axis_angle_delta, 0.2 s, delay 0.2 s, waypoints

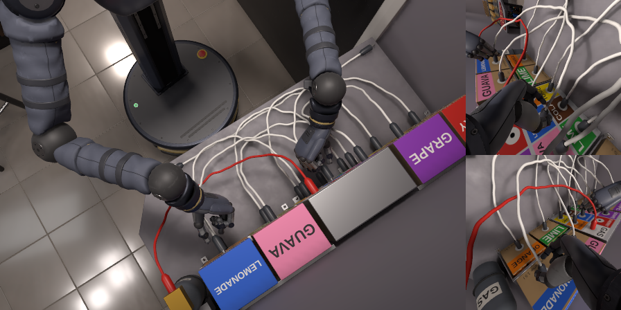R 612 -261 186, 65 -44 -61, 12 86 -50, 15, tips 14 26 124, 15 68 125, 7 44 71, -10 40 62, -21 40 57. L 653 58 126, 72 9 -69, 13 96 26, 14, tips 14 -27 124, 15 -67 125, 7 -43 71, -10 -40 63, -21 -39 56. Camera 637 -229 1117, -15 13 -98, 64 76 0

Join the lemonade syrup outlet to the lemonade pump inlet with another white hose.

right position: 0.0 0.0 0.1; gripper: 0.1; thumb: 0.1 1.0 0.0; index: 0.1 -1.0 0.0; middle: -0.1 0.0 0.3; ring: 0.0 0.0 0.4; little: 0.1 0.0 0.2
left position: -0.1 0.0 0.1; gripper: 0.1; thumb: 0.1 -0.9 0.0; index: 0.0 1.0 0.0; middle: -0.1 0.0 0.3; ring: 0.0 0.0 0.3; little: 0.0 0.0 0.3
